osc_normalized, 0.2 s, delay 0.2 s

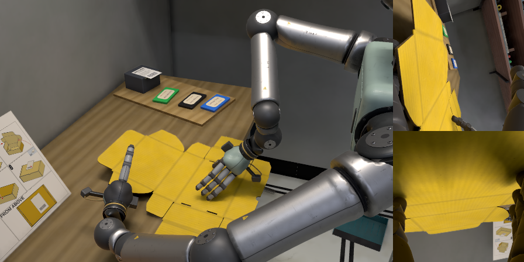R 500 -35 25, 68 13 -72, -10 99 9, 126, tips 0 -76 145, 23 74 147, 0 74 147, -23 74 147. L 720 104 103, 35 -93 6, -35 -8 93, 126, tips 0 76 145, 23 -74 146, 0 -74 147, -23 -74 147. Base. Camera 201 864 799, 30 -79 -54, -94 -35 -2

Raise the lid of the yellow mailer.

[0.002, 0.001, -0.002, 0.000, 0.000, 0.000, -1.00, 0.000, 0.000, 0.000, 0.000, 0.000, 0.000, 0.000, 0.000, 0.000, 0.000, 0.000, 0.000, -0.020, -0.013, 0.199, 0.025, 0.145, -0.080, -1.00, 0.000, 0.000, 0.000, 0.000, 0.000, 0.000, 0.000, 0.000, 0.000, 0.000, 0.000, 0.000, 0.000, 0.000, 0.000]
